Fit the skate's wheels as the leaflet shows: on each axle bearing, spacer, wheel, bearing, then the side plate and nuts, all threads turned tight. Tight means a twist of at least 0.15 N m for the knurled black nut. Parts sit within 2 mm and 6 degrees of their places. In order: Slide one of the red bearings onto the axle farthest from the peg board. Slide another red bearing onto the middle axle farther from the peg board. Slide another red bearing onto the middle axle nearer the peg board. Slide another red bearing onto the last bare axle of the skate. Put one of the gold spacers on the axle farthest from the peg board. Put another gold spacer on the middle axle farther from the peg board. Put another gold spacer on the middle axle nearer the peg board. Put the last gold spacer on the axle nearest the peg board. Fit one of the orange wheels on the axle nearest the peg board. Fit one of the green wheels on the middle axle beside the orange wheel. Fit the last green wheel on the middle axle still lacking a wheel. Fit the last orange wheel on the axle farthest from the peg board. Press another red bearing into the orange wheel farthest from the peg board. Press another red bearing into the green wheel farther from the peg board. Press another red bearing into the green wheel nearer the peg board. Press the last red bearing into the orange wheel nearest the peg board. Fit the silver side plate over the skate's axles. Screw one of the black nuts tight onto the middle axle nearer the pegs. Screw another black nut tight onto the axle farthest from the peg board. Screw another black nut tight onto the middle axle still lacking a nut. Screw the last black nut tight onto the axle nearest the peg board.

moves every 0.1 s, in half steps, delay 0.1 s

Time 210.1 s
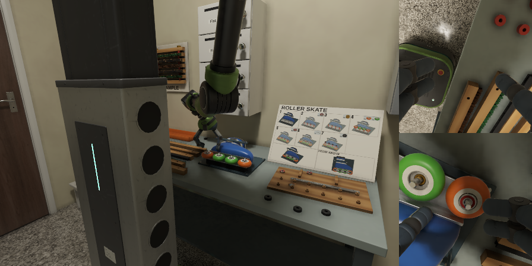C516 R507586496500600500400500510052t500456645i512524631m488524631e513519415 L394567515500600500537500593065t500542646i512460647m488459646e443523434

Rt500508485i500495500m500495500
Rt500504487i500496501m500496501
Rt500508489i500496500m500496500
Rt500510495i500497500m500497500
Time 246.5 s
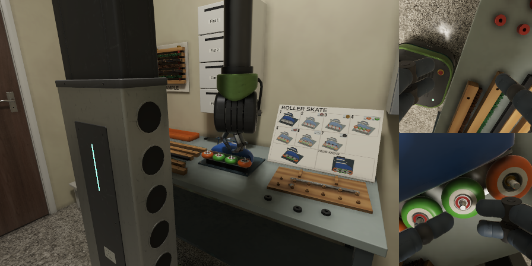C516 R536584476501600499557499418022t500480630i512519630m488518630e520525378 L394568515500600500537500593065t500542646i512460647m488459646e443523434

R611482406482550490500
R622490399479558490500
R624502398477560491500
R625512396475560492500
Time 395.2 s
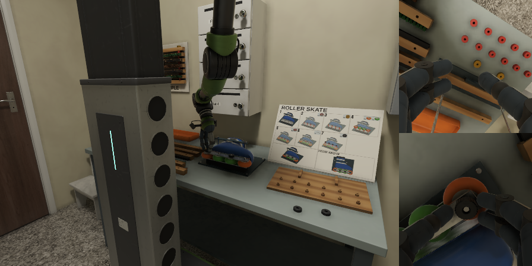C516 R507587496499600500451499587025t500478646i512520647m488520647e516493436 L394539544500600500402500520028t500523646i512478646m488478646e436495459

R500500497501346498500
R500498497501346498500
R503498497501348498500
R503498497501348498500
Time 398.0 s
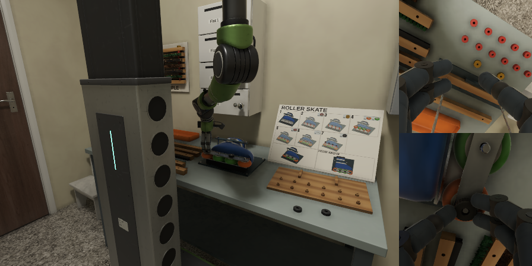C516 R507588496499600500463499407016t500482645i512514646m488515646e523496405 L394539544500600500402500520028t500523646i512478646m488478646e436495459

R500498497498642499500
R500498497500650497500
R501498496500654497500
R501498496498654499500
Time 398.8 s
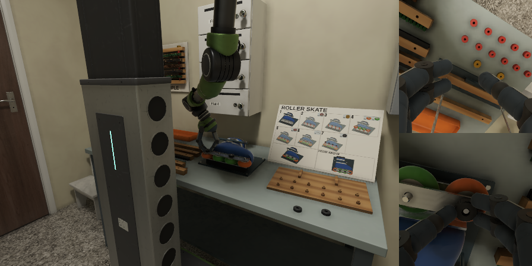C516 R507588496499600501408499540015t500482645i512514646m488515646e516495428 L394539544500600500402500520028t500523646i512478646m488478646e436495459

R501498496498652499500
R501498496498652499500
R500498497498652499500
R500498497499652502500
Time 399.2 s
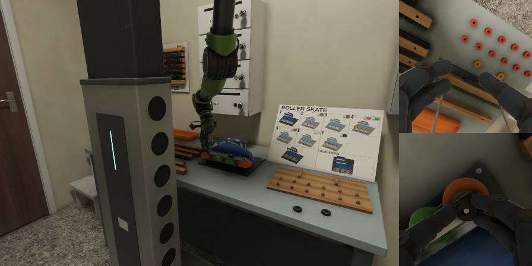C516 R507588496500600501474499597015t500483645i512515646m488515647e516493437 L394539544500600500402500520028t500523646i512478646m488478646e436495459

R500498497499652502500t500509497m500491497
R500498497500654500500
R500498497500654500500
R500498497500654500500
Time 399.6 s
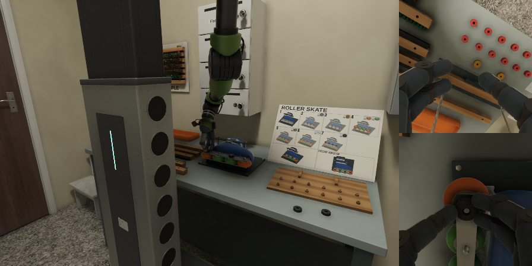C516 R506588496500600500568500574015t500483645i512515646m488515647e521495430 L394539544500600500402500520028t500523646i512478646m488478646e436495459

R500498497502652501500
R500498497502652501500
R501498496501654498500
R501498496501654498500
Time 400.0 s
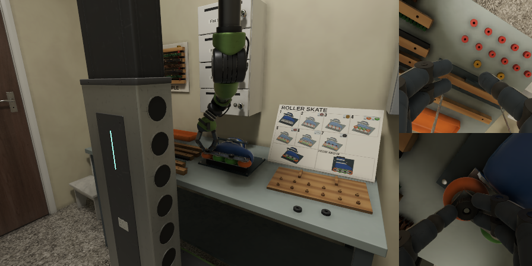C516 R506588496500600499600500505015t500483645i512515646m488515647e521496419 L394539544500600500402500520028t500523646i512478646m488478646e436495459

R501498496501642498500
R501498496504624498500
R501500496504606498500
R500498497504584498500
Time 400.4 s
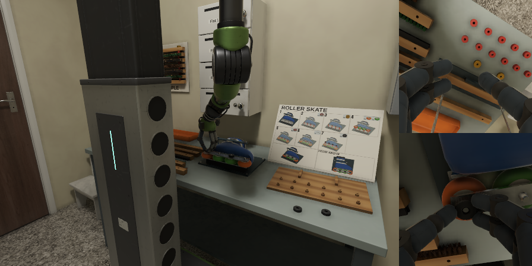C516 R507588496499600498564499423015t500482645i512514646m488514646e521496404 L394539544500600500402500520028t500523646i512478646m488478646e436495459

R500498497504552498500
hold
hold
hold
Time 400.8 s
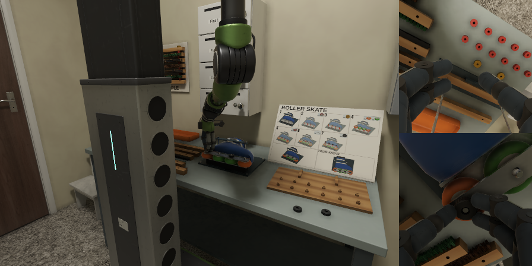C516 R507588496499600499538500407015t500482645i512514646m488514646e522496402 L394539544500600500402500520028t500523646i512478646m488478646e436495459

hold
Rt500506498i500496499m500496498
Rt500501500i500499500m500499500
Rt500499500i500501500m500501500
Rt500497500i500503500m500503500
Rt500497500i500504500m500504500
Rm500503500
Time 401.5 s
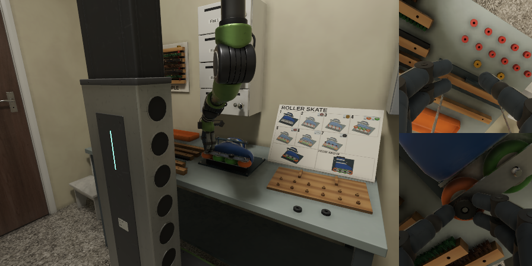C516 R507588496499600499538500407019t500479646i512516647m488515646e522496402 L394539544500600500402500520028t500523646i512478646m488478646e436495459

hold
Rt500501500i500502500m500503500
R500498500500486500500t500501500
R501498498500458500500
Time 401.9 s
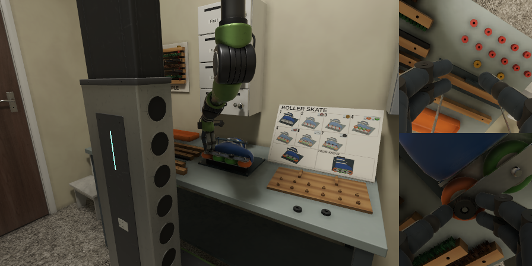C516 R507588496500600500539500408024t500478646i512520647m488520647e522496402 L394539544500600500402500520028t500523646i512478646m488478646e436495459

R500496500500430500500i500501500
R498496499500408500500
R498496499502386501500
R498498499502366501500
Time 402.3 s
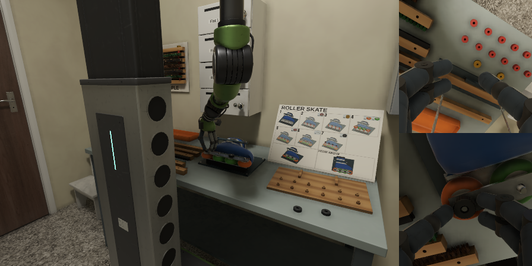C516 R507587496501600499577499437025t500478646i512520647m488521647e521496406 L394539544500600500402500520028t500523646i512478646m488478646e436495459

R500498500500354503500
R500498500500352503500
R500498500499352502500
R500498497500352500500
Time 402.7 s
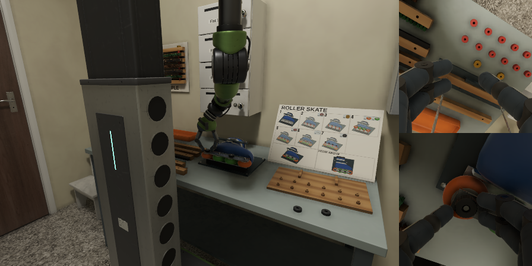C516 R507587496500600500599500517025t500478646i512520647m488521647e521496420 L394539544500600500402500520028t500523646i512478646m488478646e436495459

R500500497500350500500
R501500496498350499500
R501500498498350499500
R501498498498352499500
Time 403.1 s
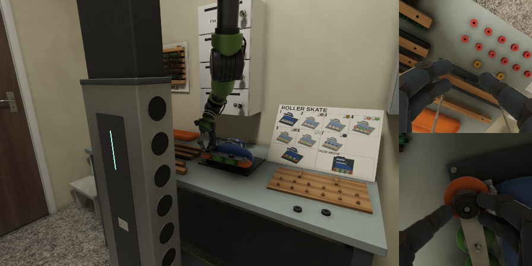C516 R507587496500600501559500581025t500478646i512520647m488521647e521495430 L394539544500600500402500520028t500523646i512478646m488478646e436495459

R501502498498352499500
R500502497498366499500
R501502496498408499500
R500500497
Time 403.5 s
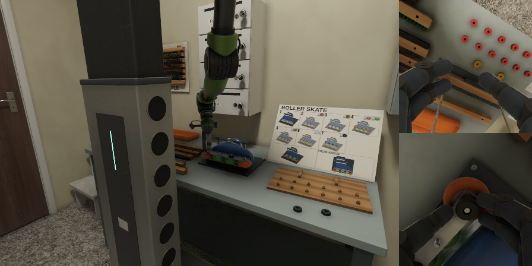C516 R507588496500600500474500597025t500478646i512520647m488521647e516493437 L394539544500600500402500520028t500523646i512478646m488478646e436495459

hold
hold
hold
Rt500506500i500495500m500495500
hold
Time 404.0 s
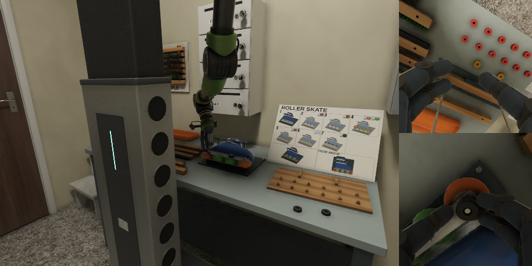C516 R507588496500600500469500595025t500478646i512520647m488521647e516493437 L394539544500600500402500520028t500523646i512478646m488478646e436495459

Ri500495500m500495500
Rt500501500i500495500m500499500
Rt500508497i500495498m500495498
Rt500518492i500487495m500487495
Rt500526486i500481491m500480491
Rt500526486i500480491m500480491
R500498497502514501500t500524487m500480491
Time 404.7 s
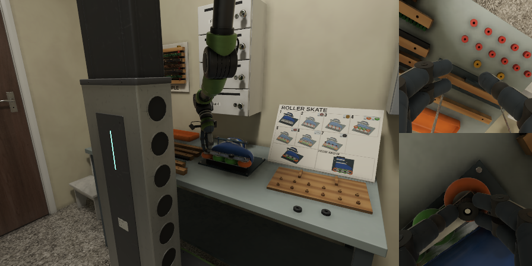C516 R507588496500600500469500595014t500485645i512516647m488516646e516493437 L394539544500600500402500520028t500523646i512478646m488478646e436495459

R498500499502558501500t500523488
R498500499500604500500t500523489m500479491
R498500499500636500500
R500500500500646500500
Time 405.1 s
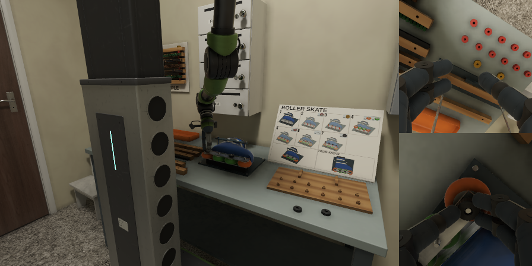C516 R507588496500600500505500600013t500486644i512516646m488516646e518493437 L394539544500600500402500520028t500523646i512478646m488478646e436495459

R500500500500650500500
R500500500500650500500
R501502498500652500500
R501504498502652501500t500517492i500484493m500484493
